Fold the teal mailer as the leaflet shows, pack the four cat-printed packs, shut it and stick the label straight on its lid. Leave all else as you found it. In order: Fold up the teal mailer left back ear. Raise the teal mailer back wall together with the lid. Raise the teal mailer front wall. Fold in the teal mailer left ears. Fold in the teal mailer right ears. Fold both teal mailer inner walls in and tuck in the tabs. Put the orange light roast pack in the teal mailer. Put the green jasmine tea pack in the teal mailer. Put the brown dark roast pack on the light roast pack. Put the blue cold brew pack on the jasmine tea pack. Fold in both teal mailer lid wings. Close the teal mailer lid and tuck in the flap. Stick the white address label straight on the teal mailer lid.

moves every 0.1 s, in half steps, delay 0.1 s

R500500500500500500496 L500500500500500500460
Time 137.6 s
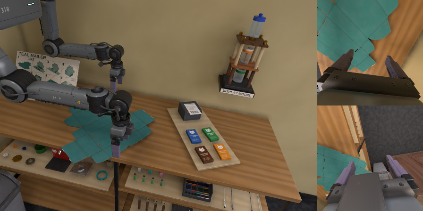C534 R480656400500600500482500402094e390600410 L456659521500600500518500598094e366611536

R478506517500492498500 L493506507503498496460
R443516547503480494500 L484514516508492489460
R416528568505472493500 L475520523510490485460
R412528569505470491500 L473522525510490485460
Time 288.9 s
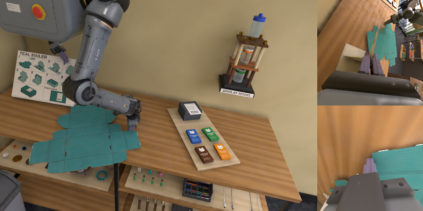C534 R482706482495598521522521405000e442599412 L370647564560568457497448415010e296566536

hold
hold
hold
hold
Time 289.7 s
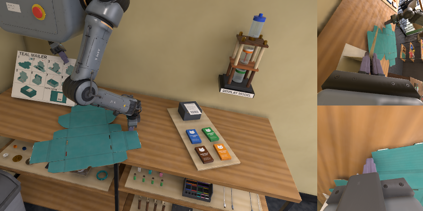C534 R482706482495598521522521405000e442599412 L370647564560568457497448415010e296566536

hold
hold
hold
hold
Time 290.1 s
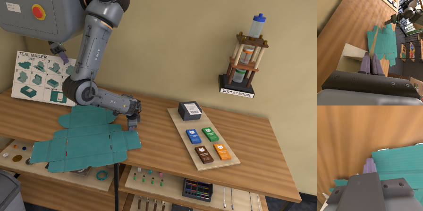C534 R482706482495598521522521405000e442599412 L370647564560568457498448415009e295566536

hold
hold
hold
hold
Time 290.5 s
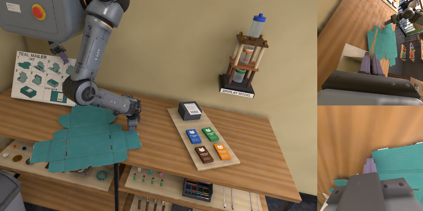C534 R482706482495598521522521405000e442599412 L370647564560567457497448415009e295566536

hold
hold
hold
hold
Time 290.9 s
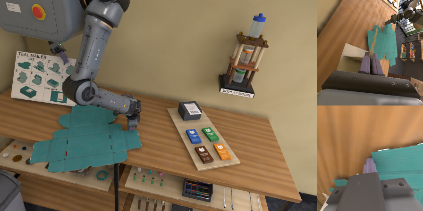C534 R482706482495598521522521405000e442599412 L370647564560568457498448414009e295566536

hold
hold
hold
hold
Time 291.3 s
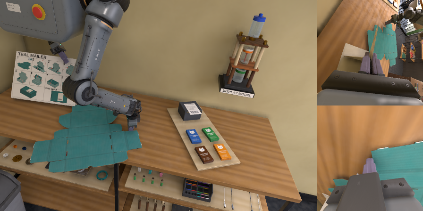C534 R482706482495598521522521405000e442599412 L370647564560568458498448414009e295566536

hold
hold
hold
hold
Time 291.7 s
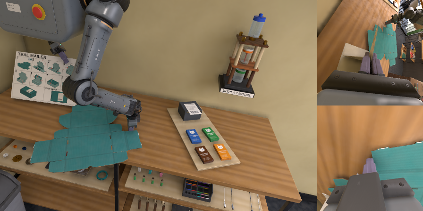C534 R482706482495598521522521405000e442599412 L370647564559568458499448414009e295566536

hold
hold
hold
hold
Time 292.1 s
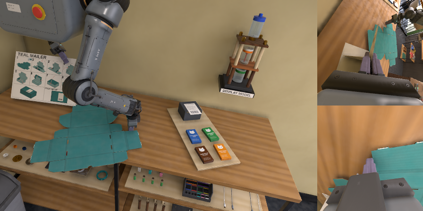C534 R482706482495598521522521405000e442599412 L370647564559568458499448414009e295566536

hold
R496480500 L498500504
R492458504500500500540e493486478 L498496504e486488497
R484442505500496498540e492482470
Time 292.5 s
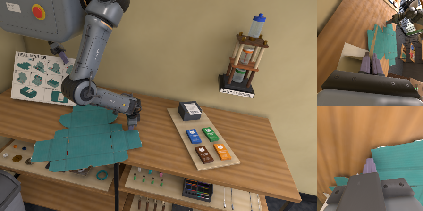C534 R481703482495598521521521405000e441599411 L370647563560568458499448415009e295566536

R480438509500488498540e506478462
R480458505502470494540e540484456 L500500496502496504500
R488482499503452490540e558490459 L501498490502494502500
R488496497503444490540 L499500486502492502500
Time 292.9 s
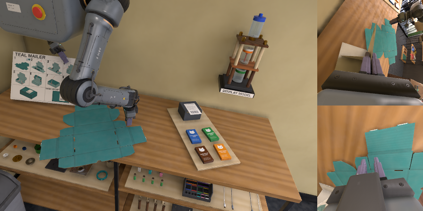C534 R478692482496598520538521410032e444594402 L370647563560569460502449414008e293565535

R486498499505442490540 L497500484500492504500
R488498497505442490537 L497500480500492502500
R488500495503444490500 L497500478502490502500
R486500495503444490500 L497500478502490502500
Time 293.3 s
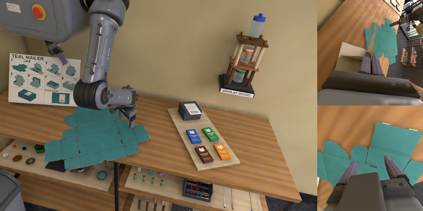C534 R475692482494598521574518436089e457593396 L369647559562570464507449414008e289564531

R486500497503444490500 L497500478502490502500
R488502497503444490500 L497502476500488504500
R488504497505444488500 L497502478502488504500
R488504499505444488500 L497500478502490502500
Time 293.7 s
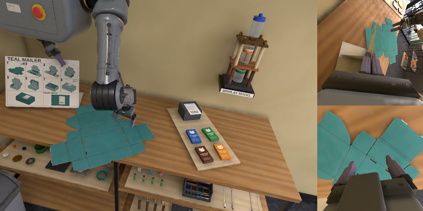C534 R472692481493598520596512474090e470591394 L369647554563570468514449415008e283563525

R488506499503444490500 L497500478502490502500
R488506499503444490500 L497500480502492502500
R488506499503446490500 L499500482502492502500
R492506500502458492500 L499502486502492502500
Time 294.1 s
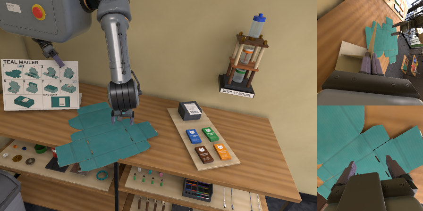C534 R469693480493598519598504517090e483590395 L368647549565571473519450416008e279560521

R494504500502472494500 L499500488500494502500
R496502498500486498500
R500502500500496500500 L498500498
hold
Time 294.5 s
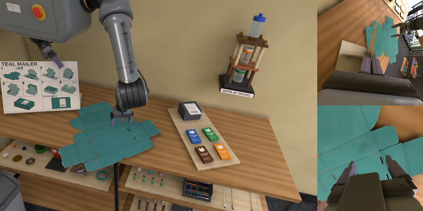C534 R468694480493598519594500535090e489589397 L368647547566571474522450416008e277559519

hold
hold
hold
hold
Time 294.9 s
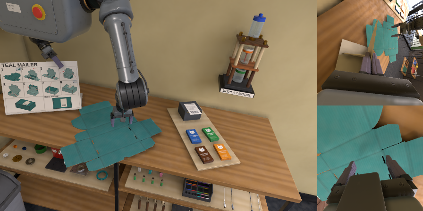C534 R468694480493598519594500535090e489589397 L368647546565571475522450416008e277559519

hold
hold
hold
hold
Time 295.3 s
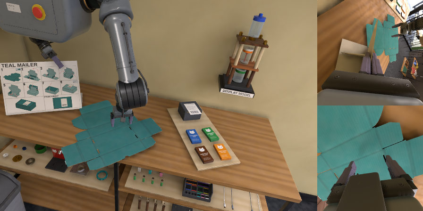C534 R468694480493598519594500535090e489589397 L368647547565572475523450416008e277559519

hold
hold
hold
R481504471500516500500
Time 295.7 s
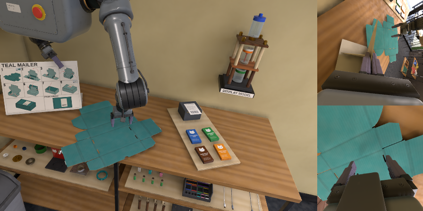C534 R468694480493598519594500535090e489589397 L368647547565571475522450416007e277559518

R465514444500532500500
R465536444500528500500
R482554467500516500500
R493548488500508500500
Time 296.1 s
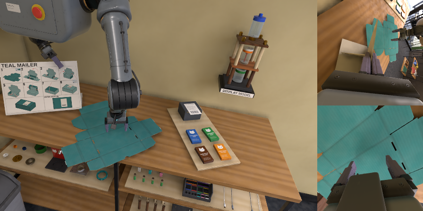C534 R463700471496598520598500518090e483587393 L368647546565572475523450416008e277559519

R496532496 L502498502500500500500
R500522496 L500500506500500500500
R502518496 L495498510498502496500
R502516496 L493498516496504496500
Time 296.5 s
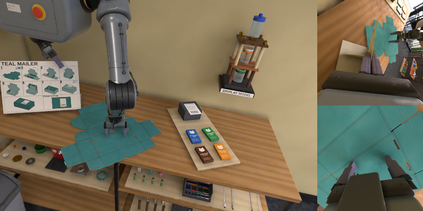C534 R462705470496598521599500516090e480590395 L368647548565572475524449418008e277559519

R494504504 L500500500500500502500
R498500504500500502500
hold
R500502500
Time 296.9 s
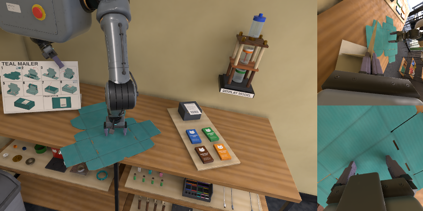C534 R462705470497598520599500516090e480590395 L368647547565572474524448418008e278560519

hold
hold
hold
L498498500504500500500
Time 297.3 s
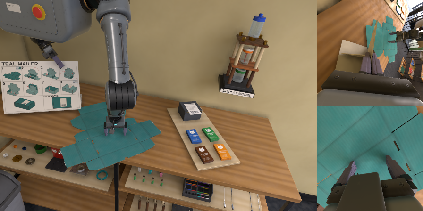C534 R462705470497598520599500516090e480590395 L368647547565571473524447419008e278560520

hold
hold
hold
hold
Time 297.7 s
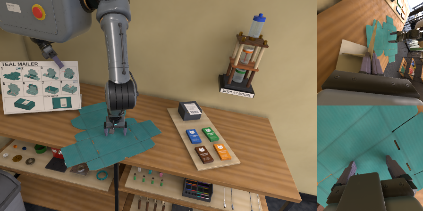C534 R462705470497598520599500516090e480590395 L368647547565572474525448418008e278560519

hold
hold
hold
L498500502
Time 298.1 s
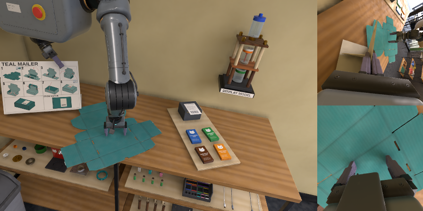C534 R462705470497598520599500516090e480590395 L368647547565571474525448418008e278559519

hold
hold
hold
hold
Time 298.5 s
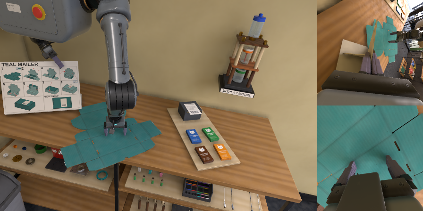C534 R462705470497598521599500516090e480590395 L368647547565571474525448418008e278560519

hold
hold
hold
hold
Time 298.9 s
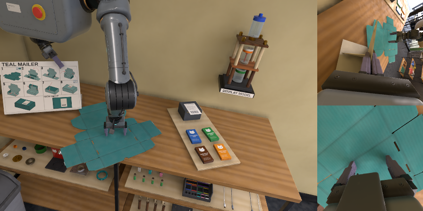C534 R462705470497598520599500516090e480590395 L368647547565571474525448418008e278559519

hold
hold
hold
hold
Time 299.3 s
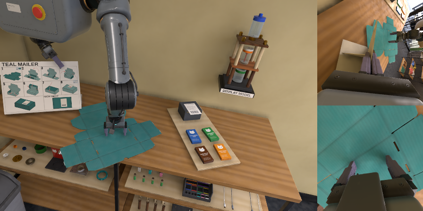C534 R462705470497598520599500516090e480590395 L368647547565572474525448418008e278559519

hold
hold
hold
hold
